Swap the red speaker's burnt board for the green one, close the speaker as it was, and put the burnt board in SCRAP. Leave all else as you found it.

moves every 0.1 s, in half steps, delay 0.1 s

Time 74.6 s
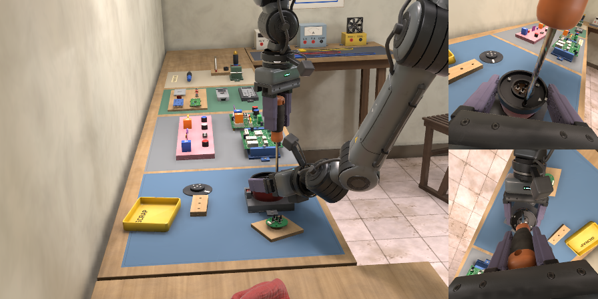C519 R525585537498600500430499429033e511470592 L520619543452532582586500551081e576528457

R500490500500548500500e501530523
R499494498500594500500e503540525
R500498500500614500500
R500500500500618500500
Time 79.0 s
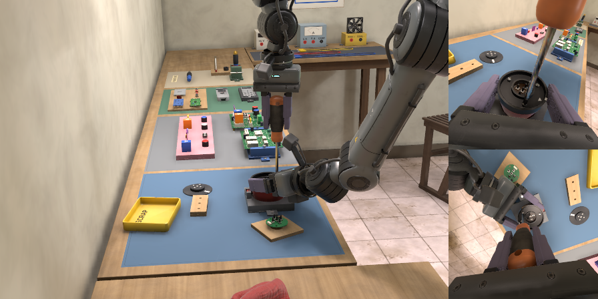C519 R525585536499600502400499497033e511471592 L520619543452532582586500551081e576528457

R501506502500378500500e499492498
R503506501498386501500e500500500
R501498502500430500500
R501490502500482500500
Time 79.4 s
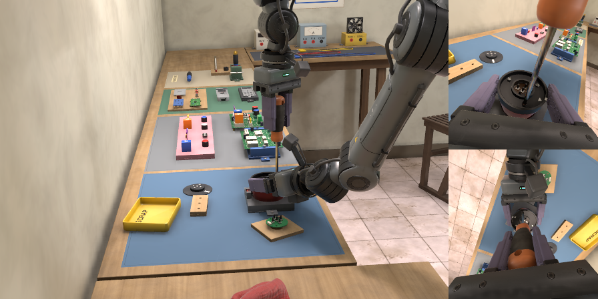C519 R525585537498600500429499430033e511469592 L520619543452532582586500551081e576528457

R500490500500544500500
R500494500500594500500
R502498499500614500500
R500500500500618500500
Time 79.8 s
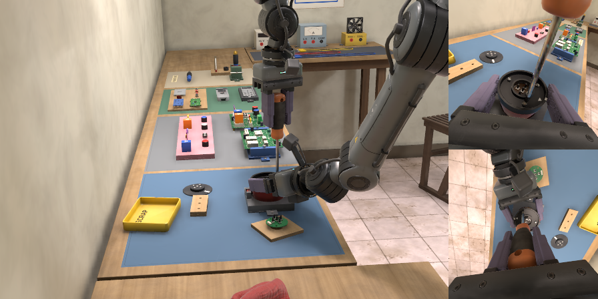C519 R525584537499600501402499480033e511474596 L520619543452532582586500551081e576528457

R499500498500618500500
R499500498500616500500e506530515
R498500501500618500500
R500500500500618500500
